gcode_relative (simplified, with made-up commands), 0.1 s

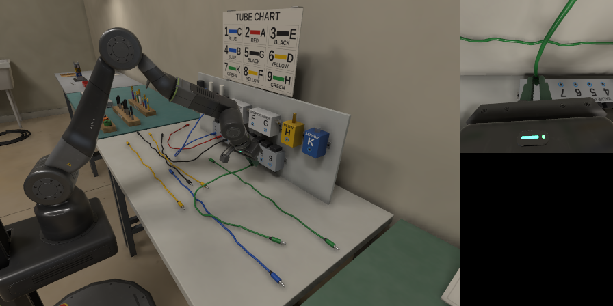R 686 -188 956, 56 10 -82, -17 99 1, 11. Base. Camera 106 -821 1422, 53 72 -45, 81 -59 1

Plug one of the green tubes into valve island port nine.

G91 G1 X10.1 Y-3.1 Z-5.4 A0.1 B-0.1 C-2.5 S0.0
